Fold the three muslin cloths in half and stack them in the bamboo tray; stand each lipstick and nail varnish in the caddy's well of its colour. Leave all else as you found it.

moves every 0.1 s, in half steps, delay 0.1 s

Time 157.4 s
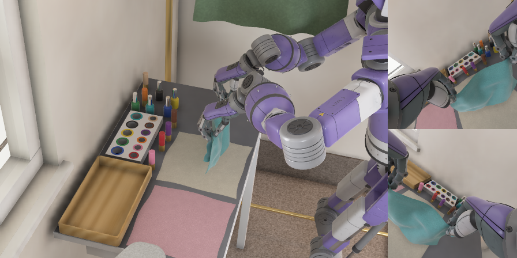C538 R532771633500600500403500526000t516538626i523551626m504552626r487547622e601754678 L523769589500600500597500474000t515451622i521438625m504434625r488439622e566708510

R500500489 L499500491
R500498494 L498500495
R499500497 L499500497
hold
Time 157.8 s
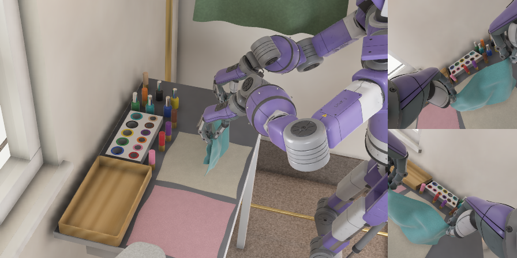C538 R532770631500600500403500526000t516538626i523551626m504552626r487547622e600754677 L523769587500600500597500474000t515451622i521438625m504434625r488439622e568708508

R500500500
hold
hold
hold
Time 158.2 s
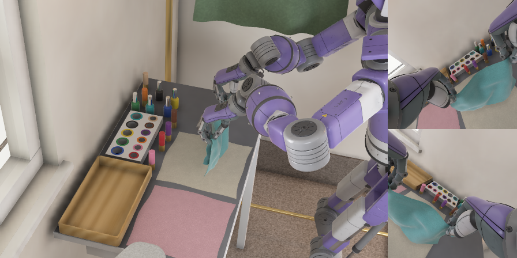C538 R532770630500600500403500526000t516538626i523551626m504552626r487547622e600754677 L523769587500600500597500474000t515451622i521438625m504434625r488439622e568708508

hold
hold
hold
hold
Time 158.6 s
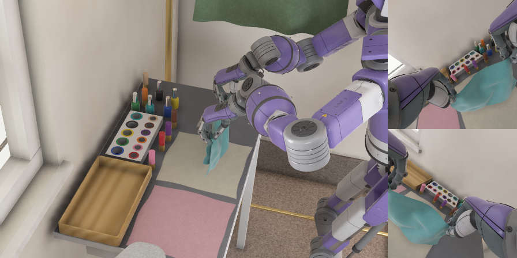C538 R532770631500600500403500526000t516538626i523551626m504552626r487547622e600754677 L523769587500600500597500474000t515451622i521438625m504434625r488439622e568708508

hold
hold
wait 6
B501502500
B503505500
